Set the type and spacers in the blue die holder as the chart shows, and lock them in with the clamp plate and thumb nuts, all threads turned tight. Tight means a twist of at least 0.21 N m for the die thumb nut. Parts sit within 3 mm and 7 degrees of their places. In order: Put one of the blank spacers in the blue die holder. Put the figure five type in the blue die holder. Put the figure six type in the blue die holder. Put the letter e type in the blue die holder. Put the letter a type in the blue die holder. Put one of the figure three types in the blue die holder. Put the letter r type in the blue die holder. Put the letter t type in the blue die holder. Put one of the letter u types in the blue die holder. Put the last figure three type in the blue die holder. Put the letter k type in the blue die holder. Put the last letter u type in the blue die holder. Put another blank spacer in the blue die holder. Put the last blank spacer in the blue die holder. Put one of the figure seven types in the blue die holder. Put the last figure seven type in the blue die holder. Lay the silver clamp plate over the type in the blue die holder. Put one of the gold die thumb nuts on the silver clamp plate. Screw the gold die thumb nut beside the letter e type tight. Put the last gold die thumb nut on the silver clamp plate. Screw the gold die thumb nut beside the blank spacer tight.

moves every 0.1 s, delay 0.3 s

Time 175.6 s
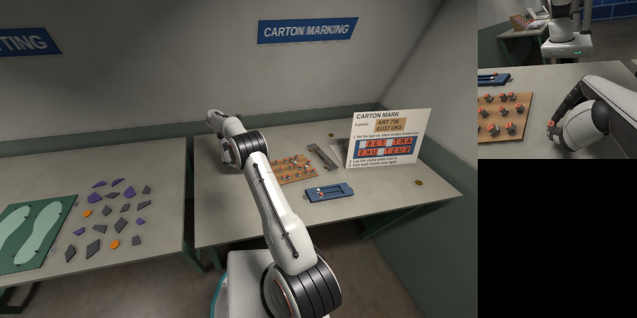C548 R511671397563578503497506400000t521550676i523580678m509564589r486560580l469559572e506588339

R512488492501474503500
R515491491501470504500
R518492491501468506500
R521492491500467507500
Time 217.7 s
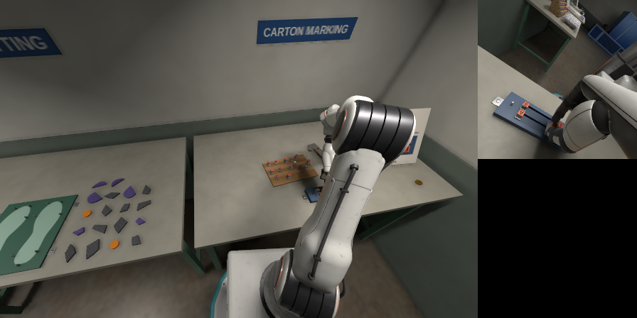C548 R603663363499600499512500401001t521549676i523578678m509564589r485561580l469559572e558549311

hold
R500501498
R501503498
R502504497
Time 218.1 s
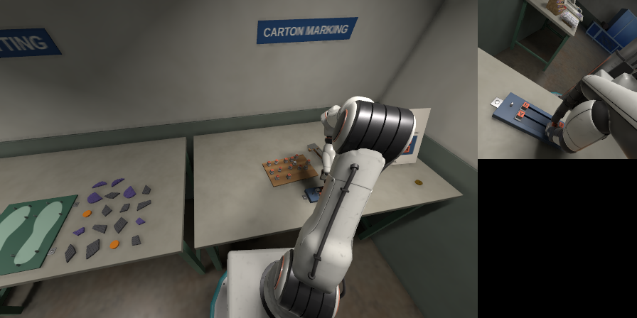C548 R603663363499600499511500401001t521549676i523578678m509564589r485561580l469559572e559549311

R502504497
R501505498
R500505499
R499505499
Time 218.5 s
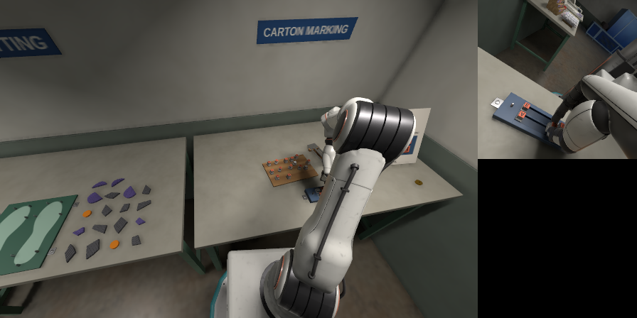C548 R604665362500600499511500401001t521549676i523578678m509564589r485561580l469559572e559550312

R499505499
R500505499t499509498
R500504499
R500503499
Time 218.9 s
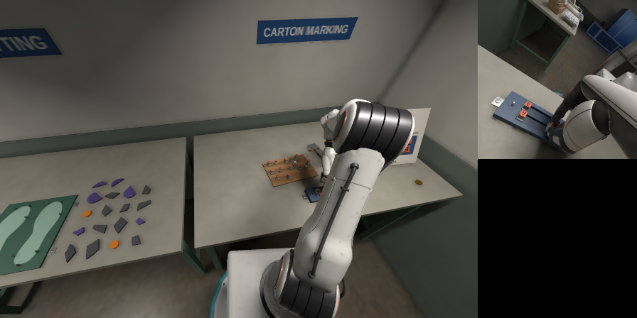C548 R604667362499600499511500401001t521549676i523578678m509564589r485561580l469559572e559550312

R499503498
R498503497
R499503498t502509497
R500503500
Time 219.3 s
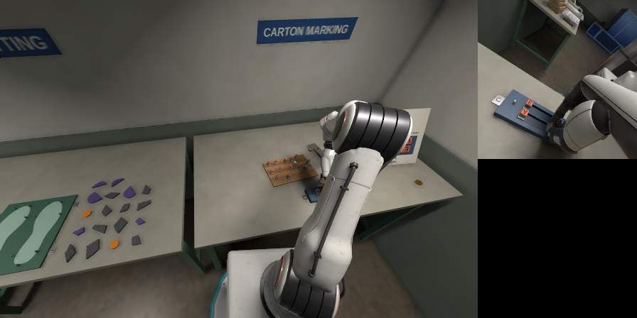C548 R604669362500600499511499401001t519549676i523578678m509564589r485561580l469559572e560551313

R500503500
hold
R497500499
R495500498
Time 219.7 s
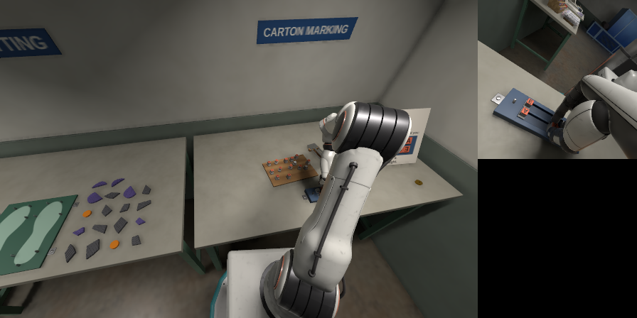C548 R604671362500600499511500401001t520549676i523578678m509564589r485561580l469559572e560552314

R494499498
R495499498
hold
R500500499
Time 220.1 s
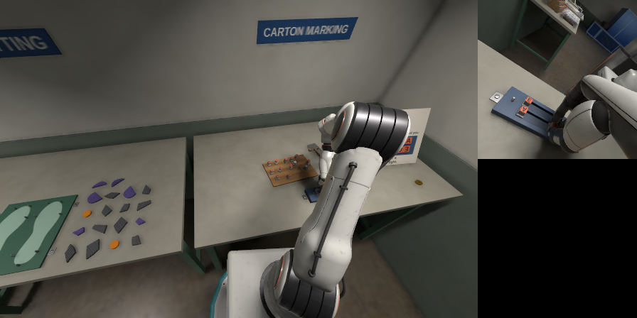C548 R602672361500600500511500401001t520549676i523578678m509564589r485561580l469559572e559551314

hold
R500500499t502508498i501492498
R500500499t501504499i501496499
Rt500499500i500500499
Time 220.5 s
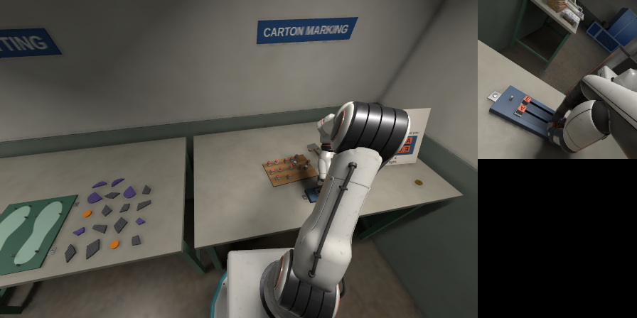C548 R602672361500600500511500401001t520549676i523578678m509564589r485561580l469559572e559551314

Ri500501500
Rt500498500i500502500
hold
hold
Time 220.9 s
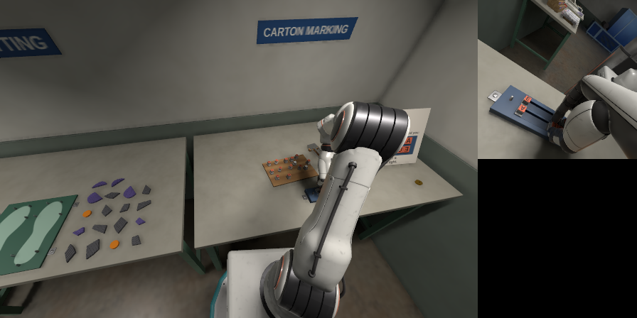C548 R602672361500600500511500401003t520548676i523579678m509564589r485561580l469559572e559551314

hold
Ri499504500m500499506r500497504l501498504
Rt501501501r501496505l500498504
Ri499504500m500498511r501499507l500497508
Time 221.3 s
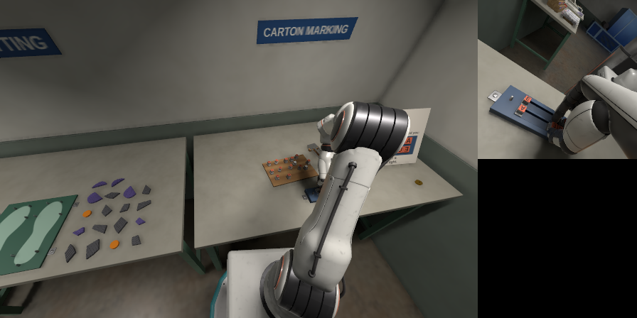C548 R602672361500600500511500401005t520547676i523581678m509564589r485561580l469559572e559551314

Rm500500506r501499504l500499505
Rm499501505l500500504
Rm499500503r499500503l501500502
Rm500500503r499500503l501500502
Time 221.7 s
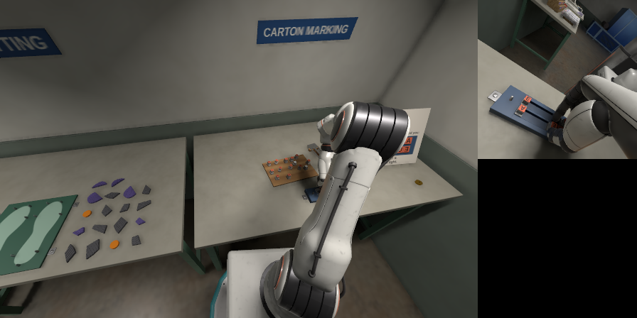C548 R602672361500600500511500401005t521548677i523585678m509562599r486558587l469556579e559551314

R500493499
R498486500t500498500i499502500m500500502r500500503l501499502
R489477506500504500500t500492500i499507500m500499502r500500503
R477472513500509500500t500487500i499513500m500500502l501499502
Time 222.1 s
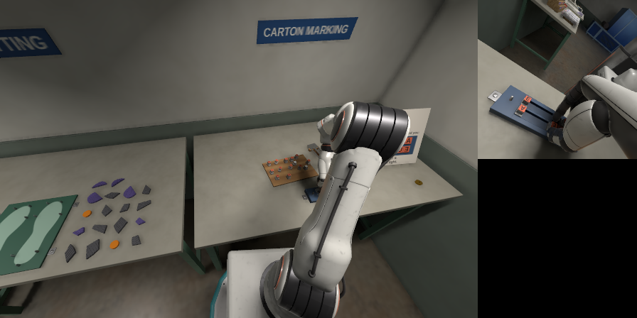C548 R602672361499600499511499401005t521548677i523586678m509562602r486558589l469556582e559551314

R464475522500513500500t500487500i499513500m500500502r500500502
R455482528500516500500
R450489531500516500500
R448494532500516501500
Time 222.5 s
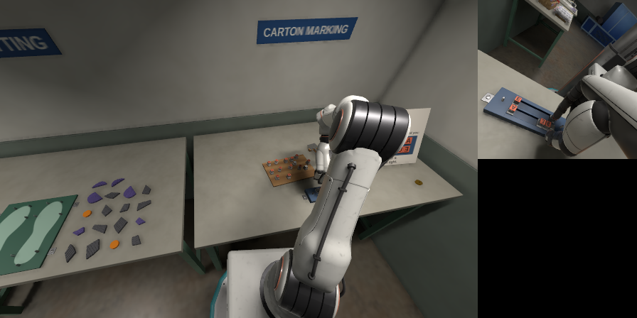C548 R595662365500600500503500400019t521538677i522595678m509562604r486558592l470555584e557549312

R448500532500516501500
R450504531500516501500
R453509528501516501500
R461512524501514501500
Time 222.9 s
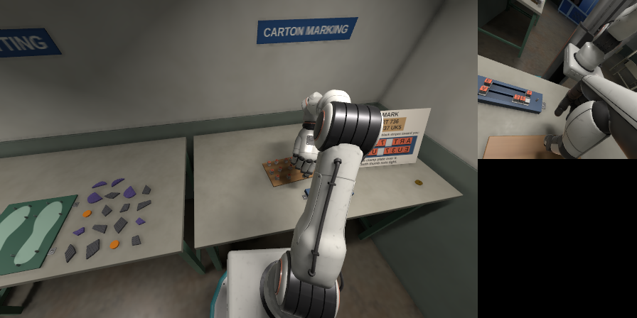C548 R574657379501600499479499402028t521533677i521600678m509562605r486557593l470555584e553553319

R473514516502510502500
R483514509502506502500
R493508503502503501500
hold
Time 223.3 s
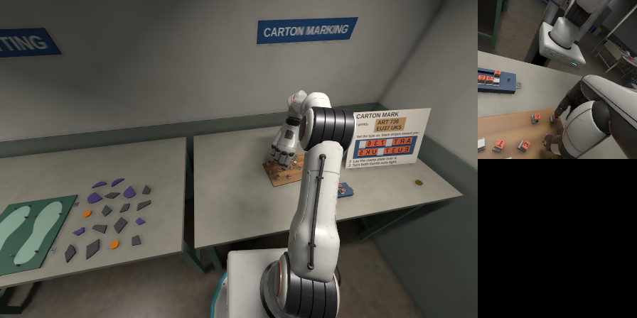C548 R555662390501600497457498410028t521533677i521600678m509562605r486557593l470555584e549561327

hold
hold
R503502502500500501500t501504500i500497500
R506504503500500502500t501510500i500492500
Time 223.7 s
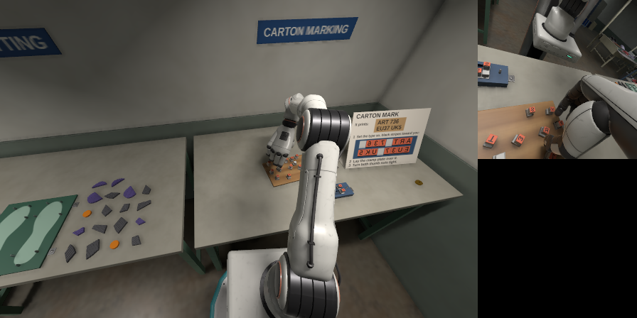C548 R552665392500600499454499411028t521533677i521600678m509562605r486557593l470555584e548563329

R505506502t500504500i500495500
R501506500t500505499i500495499m500500499r500500499l500500499
R499506500t500502500i500497500m499500500r500500501l500500501
R500507499t500504500i500495500
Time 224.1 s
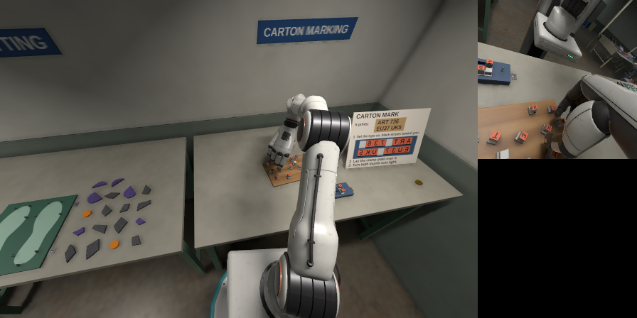C548 R553666393498600499454498411020t522538677i521596678m509562605r486557593l470555584e549564330

R500508499t500503500m500500501l500500501
R500507499t500501500i500498500
R500505499t500505499i500495499m500500499r500500498l501501498
R500503499t500504500i500496500m499500500r500499500l501500499
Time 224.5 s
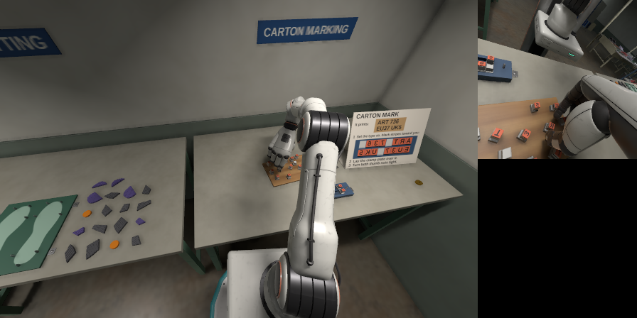C548 R554670393498600499454498411014t522542677i522591678m509562605r486557594l470555585e549566331

Ri500495500
Rt499503500i500497500m500500501r500500501l500500501
Rt500504500i501495500
Rt500504500i501495500
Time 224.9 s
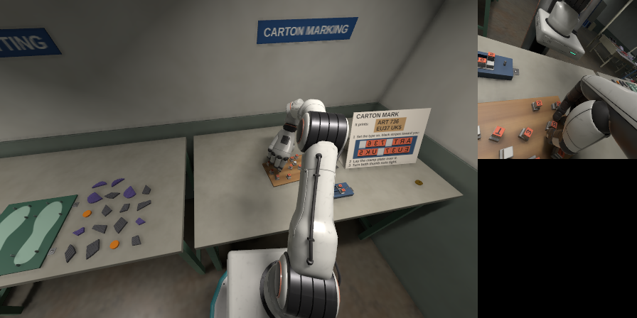C548 R553672393498600499454498411007t522546676i522587678m509562605r486557593l470555584e550567332

Rt500504500
Rt500501500i499500500
Rt500503499i500497499m500500499r500500499l501500499
Rt501506498i501493498m500500496r500500496l501500497
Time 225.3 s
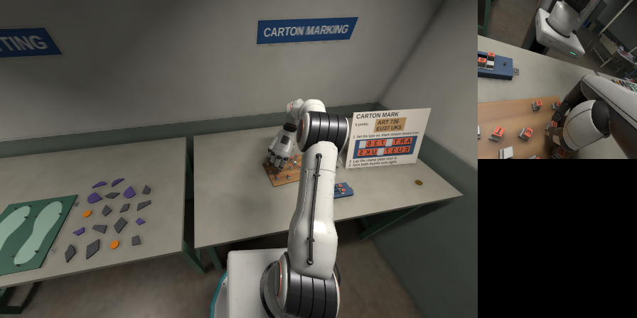C548 R553672393498600499454498411001t521550677i523582678m509562606r486557594l470556585e550567332

Rt501509497i502490496m500499495l501501496
R500498499m500500495r500500496
R500492499t500509497i501491497m500500495r500500496l501501496
R501486499500499500500m500500496r500500496
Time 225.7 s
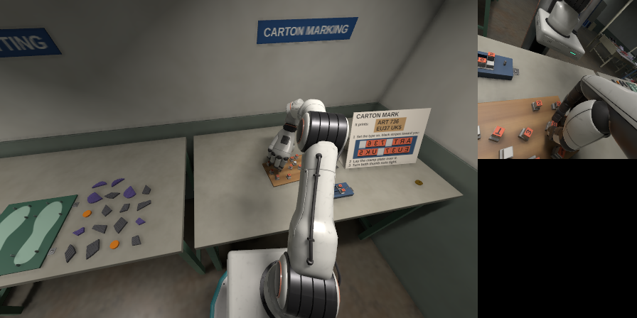C548 R553672393498600499454498411000t522551676i523581678m509562603r486557592l470556583e550567332

R502480498500494500500t501509498m500500496r500501496l500501497
R505478497500487500500m500500496r500501496l500501497
R510482495500478499500
R514488493500471499500m500500496r499501496l500501497
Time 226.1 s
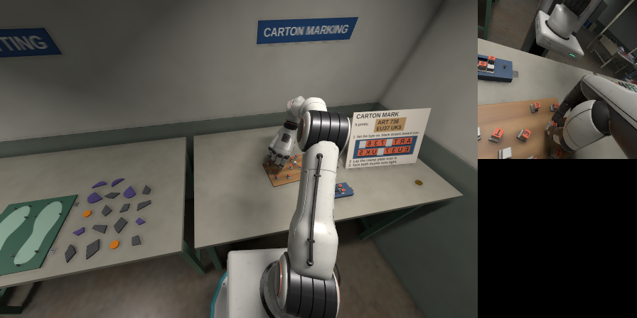C548 R554668393498600499456498410000t521551676i523581678m509562598r486557587l470557578e549565331

R517491491500467499500m500500496r499501496l500501497
R519493490499466499500
R520494490499466498500m500501497r500502498l500501498
R520495490499466498500
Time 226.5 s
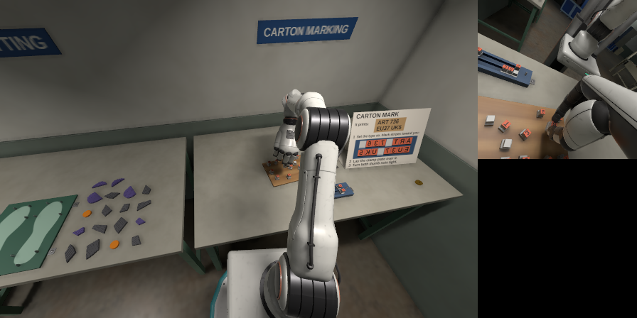C548 R559661391498600500491500400000t521551676i523580678m509562593r486558583l469558575e546562328

R520495490500467499500
R522496490500467499500m500501499r499502499
R522496489500466498500
R521496489500466498500
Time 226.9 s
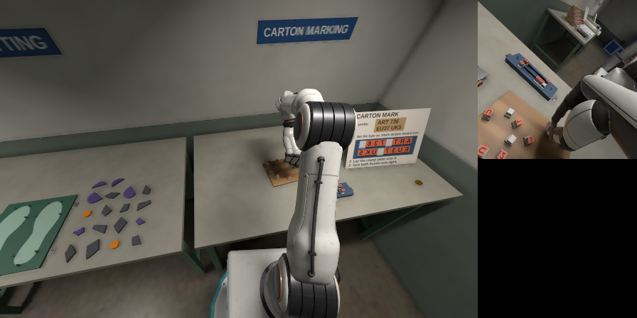C548 R567659387499600499541500409000t521551676i523580678m509564590r486560580l469560573e543554322

R522497489500466498500
R522497489500467499500
R522498489500467499500
R522498489501467499500
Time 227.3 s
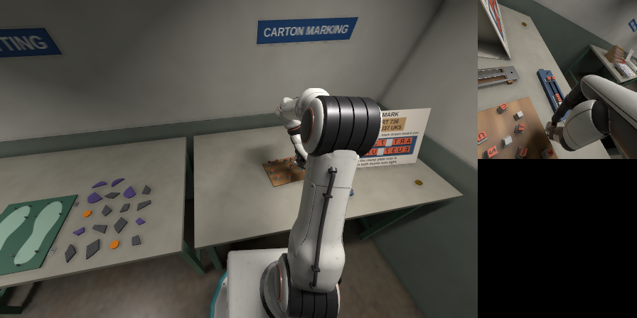C548 R577657383499600500581500441000t521551676i523580678m509564589r485561579l469560572e541545309

R522499489501466499500
R522499489501466499500
R522499489501467499500
R522499488502467499500
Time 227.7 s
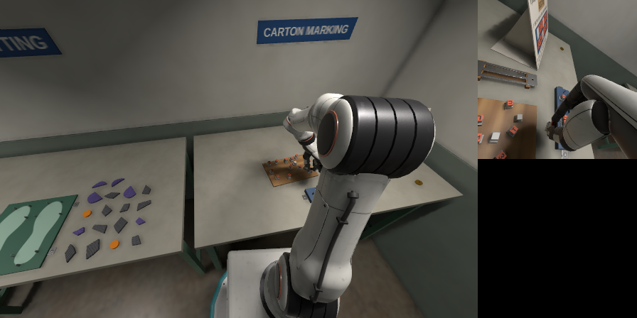C548 R587657379499600499599501488000t521551676i523580678m509564589r485561579l469560572e541537294

R522500488502467499500
R520501489501469499500
R514501492501477499500
R509499495502486500500
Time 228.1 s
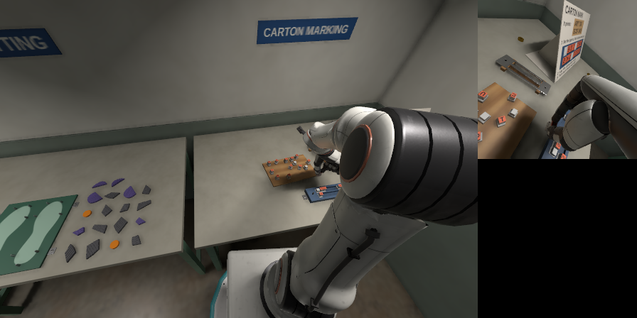C548 R596657375499600500592501539000t521551676i523580678m509564589r485561579l469560572e542533279

R506499496501490500500
R506500497501491500500
R506500497501491500500
R506500496500491500500
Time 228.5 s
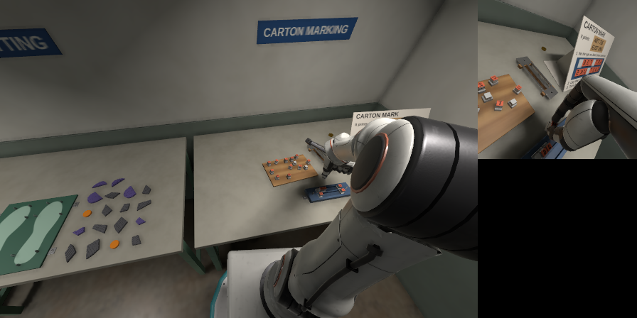C548 R602658372499600501576500565000t521551676i523580678m509564589r485561579l469560572e542532272

R506500496500491500500
R505500497501491500500
R505500498501492500500
R505501497500493500500
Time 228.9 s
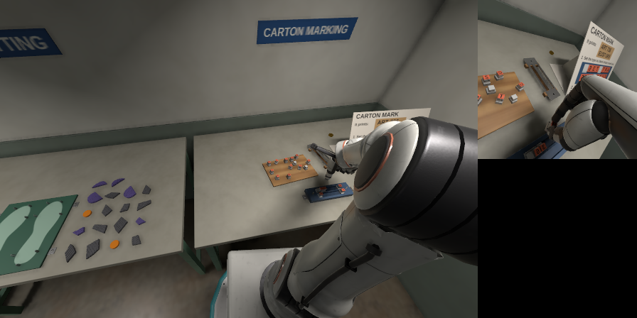C548 R604658371499600500566500575000t521551676i523580678m509564589r485561579l469560572e543532272

R504501498500493500500
R504500498500492500500
R504500498500492500500
R505500498501492500500
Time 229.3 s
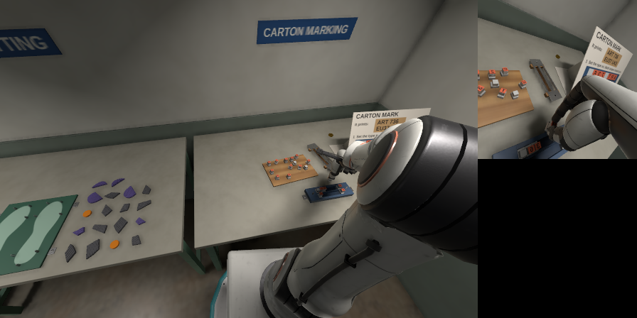C548 R607659370500600501556500583000t521551676i523580678m509564589r485561579l469560572e544532272

R504500498501492500500
R505500497500492500500
R506501496500488500500
R509502496500484500500
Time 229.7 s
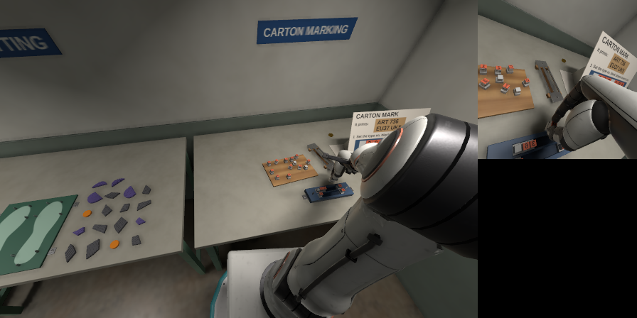C548 R609659369500600501546499589000t521551676i523580678m509564589r485561579l469560572e546532273

R510502496501482500500
R510503495501481501500
R511504494500478501500
R511506494500477500500
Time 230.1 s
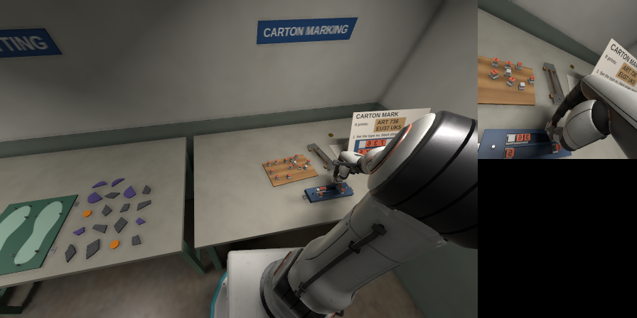C548 R612660368500600501527499596000t521551676i523580678m509564589r485561579l469560572e549533275

R508507496500483500500
R504506498500490501500
hold
hold
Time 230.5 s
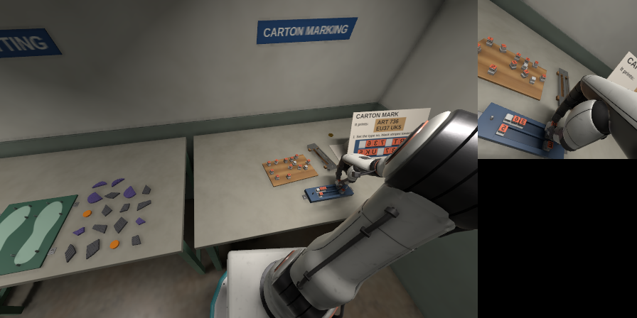C548 R617662366499600502493498600000t521551676i523580678m509564589r485561579l469560572e560536280

hold
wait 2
R498501499500500499500
R497503499499499499500
R497504499499499499500
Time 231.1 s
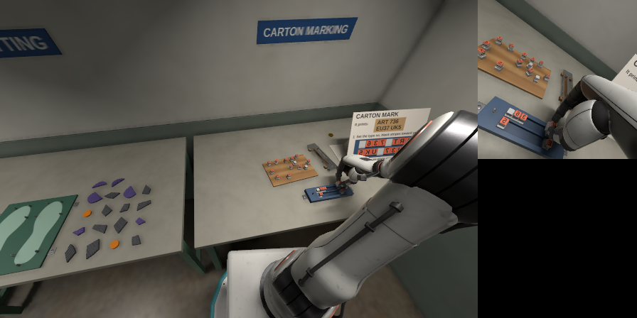C548 R617663365498600501489498599000t521551676i523580678m509564589r485561579l469560572e562537281

R498505500500499499500
R499505500
R499505499
R499505499
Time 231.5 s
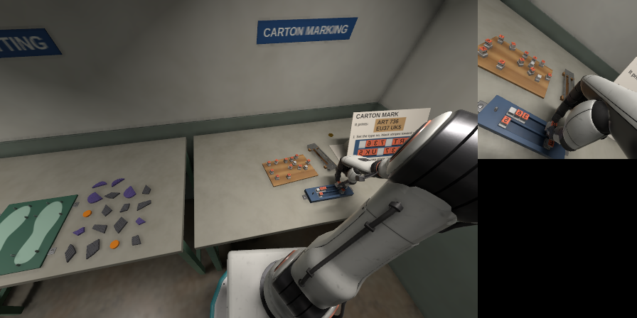C548 R617665365500600500488500599000t521551676i523580678m509564589r485561579l469560572e562537282

R499505499
R500505500
R500504500
R500503500
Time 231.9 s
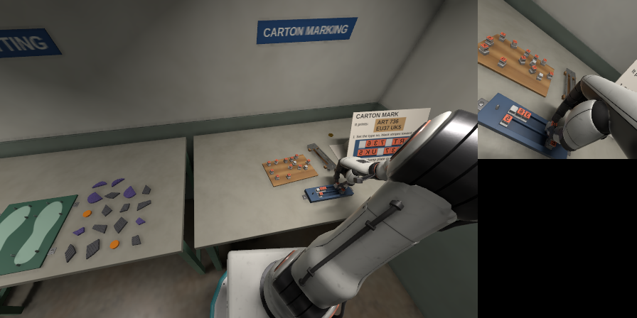C548 R617667365500600501488499599000t521551676i523580678m509564589r485561579l469560572e563538283

R500503501
R500504501
R500504500
R499503499
